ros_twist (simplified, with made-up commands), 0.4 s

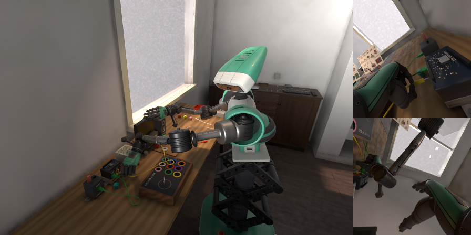R 584 93 276, 90 41 -14, -34 87 34, 96, tips 15 -12 123, 21 106 124, 4 106 125, -13 107 122, -28 104 102. L 618 334 39, 9 30 -95, -4 -95 -31, 0, tips 17 -38 106, 19 -53 108, 7 -44 66, -10 -42 59, -21 -40 53. Base. Camera 174 1053 746, 21 -89 -41, -97 -23 0

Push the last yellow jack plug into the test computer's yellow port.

right_twist: {linear: {x: 0.000, y: 0.000, z: 0.000}, angular: {x: 0.00, y: 0.00, z: 0.00}}
right_gripper: {position: 0.096}
right_thumb: {thumb_x: 0.000, thumb_y: 0.000, thumb_z: 0.000}
right_index: {index_x: 0.000, index_y: 0.000, index_z: 0.000}
right_middle: {middle_x: 0.000, middle_y: 0.000, middle_z: 0.000}
right_ring: {ring_x: 0.000, ring_y: 0.000, ring_z: 0.000}
right_little: {little_x: 0.000, little_y: 0.000, little_z: 0.000}
left_twist: {linear: {x: 0.014, y: -0.003, z: 0.000}, angular: {x: 0.00, y: 0.00, z: 0.00}}
left_gripper: {position: 0.000}
left_thumb: {thumb_x: 0.000, thumb_y: -0.002, thumb_z: 0.000}
left_index: {index_x: 0.000, index_y: 0.000, index_z: 0.000}
left_middle: {middle_x: 0.000, middle_y: -0.002, middle_z: -0.005}
left_ring: {ring_x: 0.000, ring_y: -0.002, ring_z: -0.002}
left_little: {little_x: -0.001, little_y: -0.002, little_z: -0.003}
cmd_vel: {linear: {x: 0.000, y: 0.000}, angular: {z: 0.000}}
